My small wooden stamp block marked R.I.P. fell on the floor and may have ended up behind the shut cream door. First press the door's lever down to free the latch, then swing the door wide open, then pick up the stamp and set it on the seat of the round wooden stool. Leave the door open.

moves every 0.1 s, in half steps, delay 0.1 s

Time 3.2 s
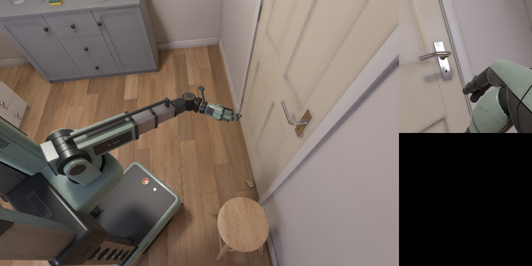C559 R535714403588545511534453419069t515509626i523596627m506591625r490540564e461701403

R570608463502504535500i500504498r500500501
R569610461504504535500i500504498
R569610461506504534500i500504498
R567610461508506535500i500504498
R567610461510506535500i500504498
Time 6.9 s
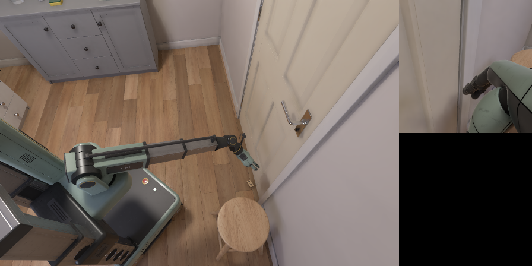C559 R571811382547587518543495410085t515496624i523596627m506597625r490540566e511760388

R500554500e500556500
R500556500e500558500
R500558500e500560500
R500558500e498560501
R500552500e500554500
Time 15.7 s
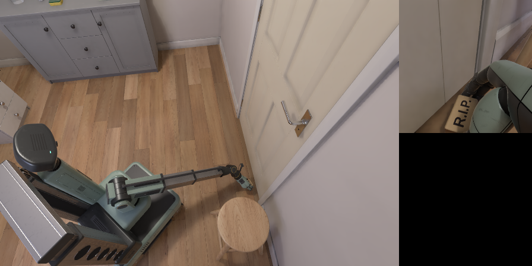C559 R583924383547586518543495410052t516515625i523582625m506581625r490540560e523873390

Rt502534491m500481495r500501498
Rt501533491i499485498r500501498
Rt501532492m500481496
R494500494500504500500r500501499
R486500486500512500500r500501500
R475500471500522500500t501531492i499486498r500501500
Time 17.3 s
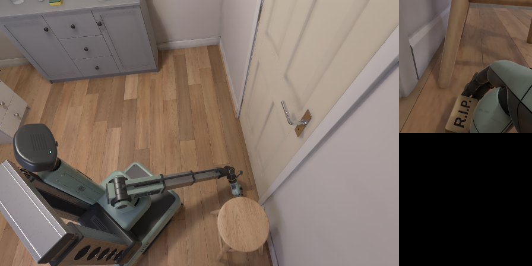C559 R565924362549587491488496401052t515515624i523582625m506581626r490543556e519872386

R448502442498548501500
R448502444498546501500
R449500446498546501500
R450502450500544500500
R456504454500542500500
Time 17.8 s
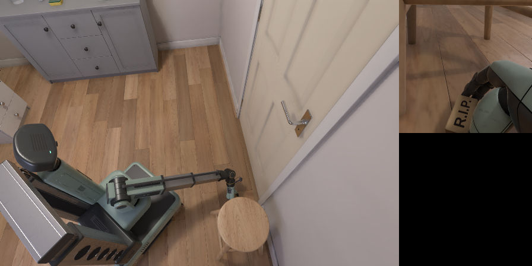C559 R554924349544586475456496410052t515515624i523582625m506581626r490543556e519873381

R466510465500532500500
R479520478498520501500
R490530489
R496538495499504503500
R499532498
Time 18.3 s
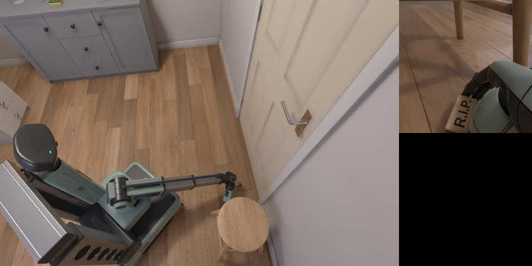C559 R547927342538586466438496422052t515515624i523582625m506581626r490543556e521876376

R500520500
Rt500516498i500493500m500491499
Rt500501500i500499500m500499500
Rt500499500i500501500m500501500
hold
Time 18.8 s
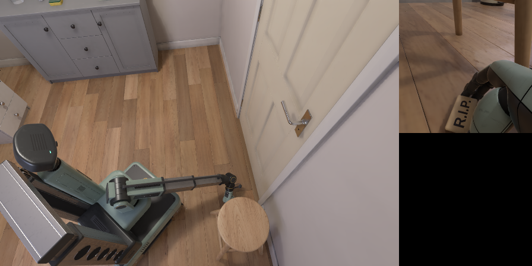C559 R547931342537586465437495422053t515513625i524582625m506582626r490543556e521880376

Rt500501500i500501500m500502500
Rt500501500i500502500
Rt500496499i500505500m499506500
Rt500491499i500508500m500510500r500498505
Rt500488500i500510500m500515500r500497506
Rt500493500i500506500m500514499r500497507
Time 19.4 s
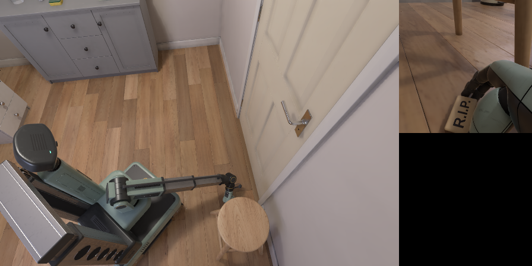C559 R547931342536586465438495422064t515508624i524588625m506587625r490542557e521880376

Rt500498500i500502500m500510499r500499505
Ri500499500m500499500r500500504
Rt500501500i500498500m500494501
Rm500492500
Rm500495500
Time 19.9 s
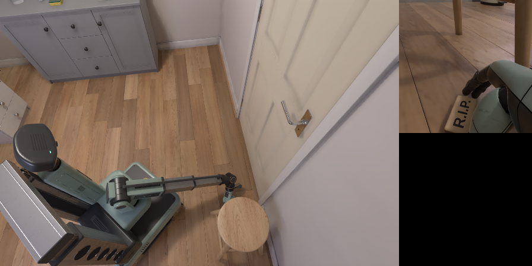C559 R547932342536586465438495422078t515502624i524593625m506597625r490540565e521880376

Rm500497500
hold
hold
R495478504
R489456510
R486432522500496500500
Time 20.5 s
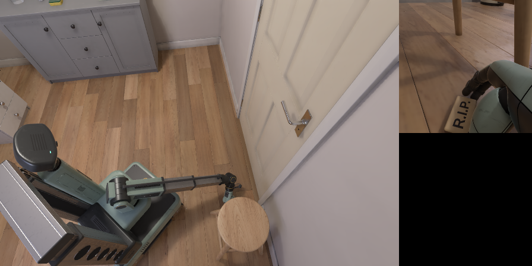C559 R547930342536586465438495422075t515502624i524592625m506592625r490540566e521879376

R491420533499488503500
R498406549498478505500
R505394562496468508500
R507382568497464510500
R510376564497460510500
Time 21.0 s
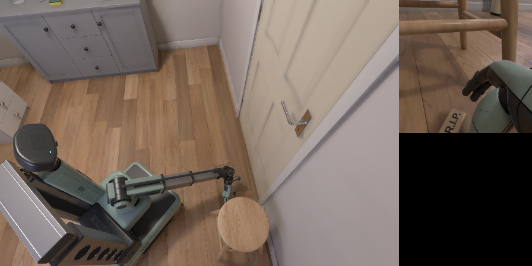C559 R546912351538587469448493415075t515502624i524592625m506592625r490540566e516865383

R511370555495460510500
R512366547493458509500
R512364540493458509500
R512362534493458509500
R514360529493458509500
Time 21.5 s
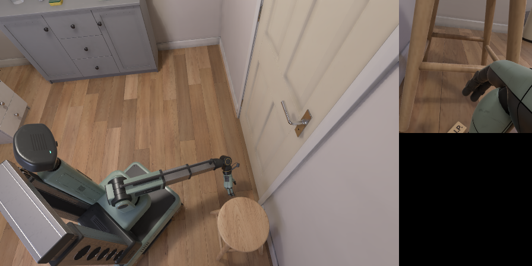C559 R548885362539589477476486404075t515502624i524592625m506592625r490540566e510841391

R515358524490458508500
R514358523490458508500
R514358521487460507500
R515358518487460507500
R515358518487460505500
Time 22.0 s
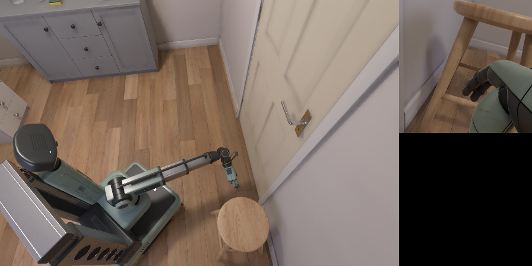C559 R551855367539590483506479402075t515502624i524592625m506592625r490540566e503817392

R515358518487460505500
R514358516487460505500
R514358516486460503500
R514358514486460503500
R514358516485460501500
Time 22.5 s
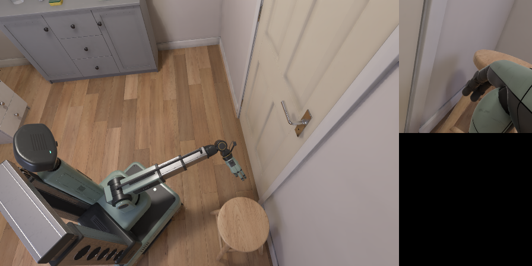C559 R554826371540591486535471411075t515502624i524592625m506592625r490540566e498794391

R514358516485460499500
R514358516485460499500
R514358514485460499500
R512358515484460497500
R512358515483462495500
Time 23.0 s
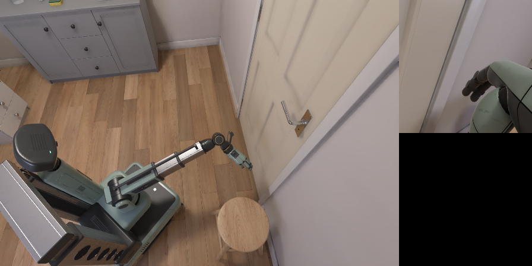C559 R557796374543589488559462428075t515502624i524592625m506592625r490540566e494771388

R512358515483462495500
R512358517483462495500
R512358517485460495500
R510358518485460493500
R510358516486460490500
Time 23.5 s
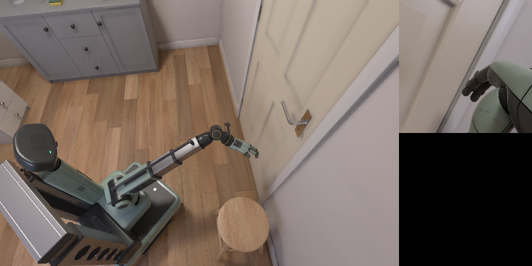C559 R559767378549587491574453452075t515502624i524592625m506592625r490540566e491748384

R509358518486462490500
R509360518486462490500
R509358518486462490500
R508360516487460488500
R508360516488460485500
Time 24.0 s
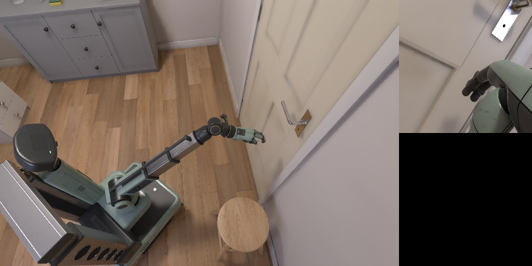C559 R561737381556583496581445479075t515502624i524592625m506592625r490540566e490726378

R508364516488462485500
R508372516491464486500
R505396515492474490500
R504436511495484493500
R502472506
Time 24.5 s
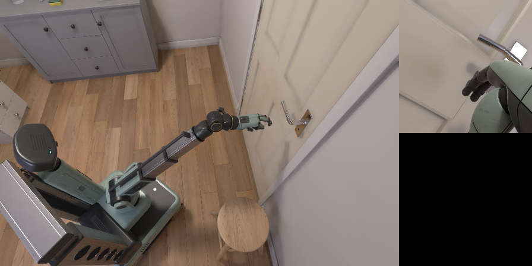C559 R563711385563578505578437504075t515502624i524592625m506592625r490540566e491706372

hold
hold
hold
R506496487503508490500
R512494474507516483500
R515490465508522476500
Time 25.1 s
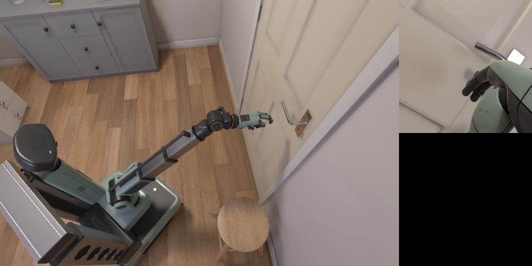C559 R563709385564576505576436505075t515502624i524592625m506592625r490540566e491703371

R514488463509522471500
R511484466508522469500
R508482468507518466500
R503476473506516464500
R501474478506512462500
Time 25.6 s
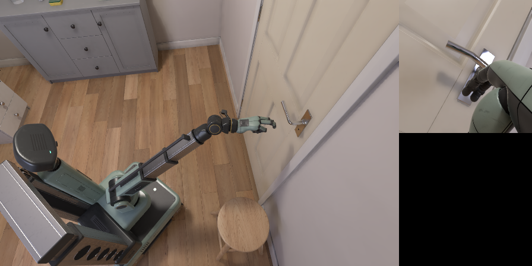C559 R567705377580560499560421488075t515502624i524592625m506592625r490540566e490711371

R495470487505508460500
R492468494502502457500
R485466505499496456500
R480466516497490456500
R477468530494484460500
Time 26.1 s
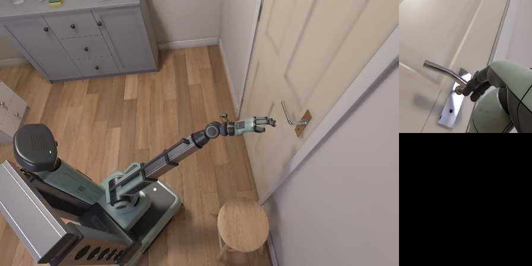C559 R566697375594534497534407485075t515502624i524592625m506591625r490540566e489719370

R473470544490478461500
R471476557488472466500
R472484565484468472500
R478492559485470482500
R484498546488476491500
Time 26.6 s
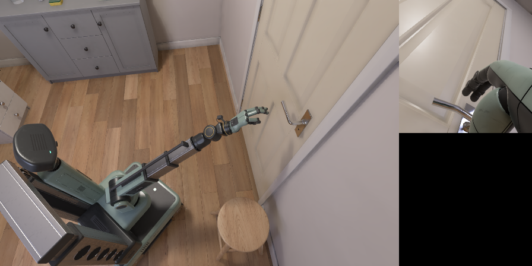C559 R560691385599510512511401496075t515502624i524592625m506591625r490540566e487727370

R491500533490482497500
R491500529493486498500
R490500527492486496500
R491502529493486498500
R495508527490486501500
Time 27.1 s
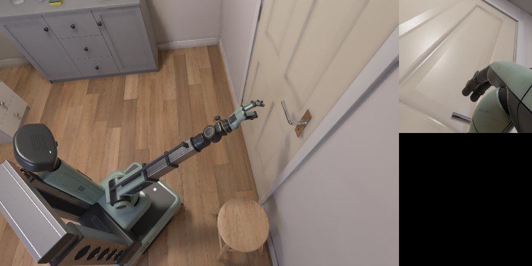C559 R557691393597509524508400504075t515502624i524592625m506591625r490540566e487728370

R494510532488486502500
R495512534487484505500
R493512534487484507500
R494516538487482511500
R496524544483480517500
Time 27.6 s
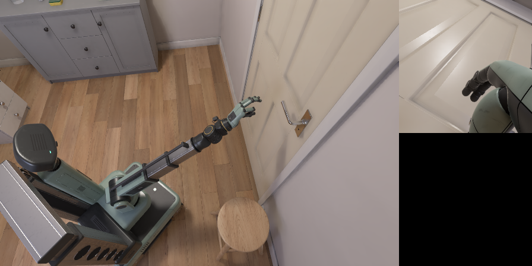C559 R556694400593513533509401513075t515502624i524592625m506591625r490540566e487728370

R501532544477478525500
R505538538475482532500
R511540524477490538500
R514538510481498541500
R518532496485504541500
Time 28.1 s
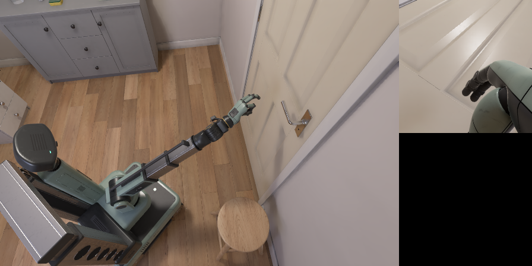C559 R556702408584536540525408529075t515502624i524592625m506591625r490540566e488723370

R519526483487512541500
R520520472490518538500
R521514463491522535500
R519506457494526532500
R517500453498528530500
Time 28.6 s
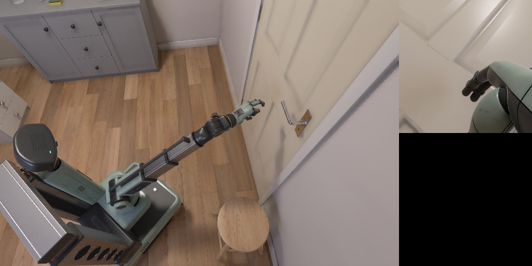C559 R560708403574560529552421532075t515502624i524592625m506591625r490540566e490715370

R514496450499532528500
R514492449502532523500
R510488445503534520500
R510486444504534518500
R506486451503532514500
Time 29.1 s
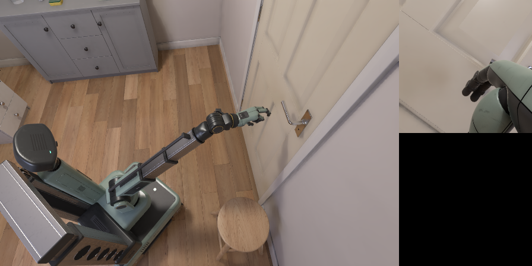C559 R562708393567572515570431520075t515502624i524592625m506591625r490540566e491706370

R504488469
hold
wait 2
R500500500500500500500
hold
Rt503502501i500502500
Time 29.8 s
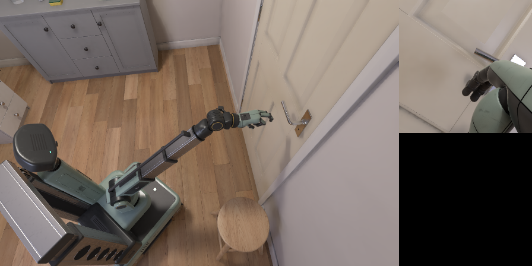C559 R563706386564576507576435508075t515502624i524592625m506591625r490540566e492701370

Rt529519500i501511498m500508501r500500505
Rt552544489i502534487m500525499r499506530
Rt553568470i502542479m499549486r495544553
Rt522577455i502534478m498545483r492596532
Rt491562460i501518485m498530483r491597500
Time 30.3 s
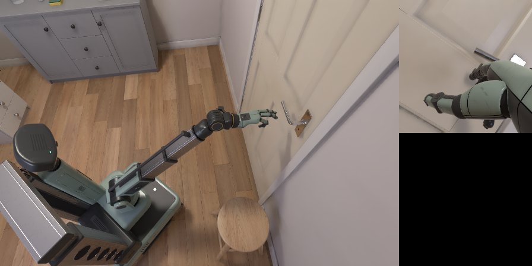C559 R563706386564576507576435508060t575554607i526629610m506629620r486560612e492701370

Rm499512490r498562478
Rt488514491i500503497m500507494r501515489
Rt495504498i499488508m500496503r502498502
Rt502498502i498463513m500471514r502480512
Rt505495504i497452508m500447511r503458512
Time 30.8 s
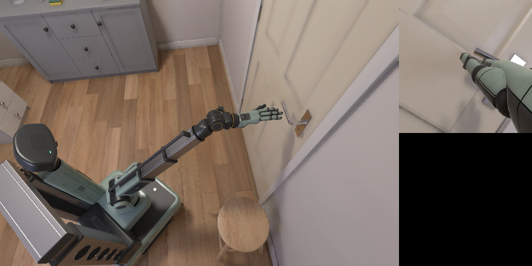C559 R563706386564576507576435508023t559602575i526633605m504646609r483638604e492701370

Rt505495503i498458498m500445499r504449502
Ri499475492r503459494
Rt501498501r501481494
Rt501498501m500496498r500492496
hold
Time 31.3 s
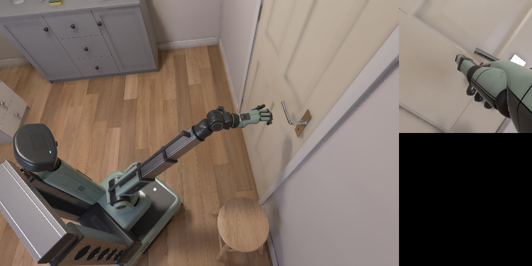C559 R563706386564576507576435508000t563597579i523581605m504586612r487581608e492701370

R501496502e498494501
R501486502e500486500
R501470502e501470502
R500452500e500452500
R500436500e500436500
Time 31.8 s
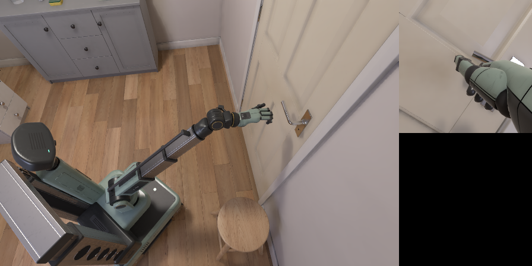C559 R563704386564576507576435508000t564595580i523581605m504584611r487578606e492699370

R500424500e500426500
R501428502e501428502
R501434502e501436502
R501448502e500448500
R500456500e500456500
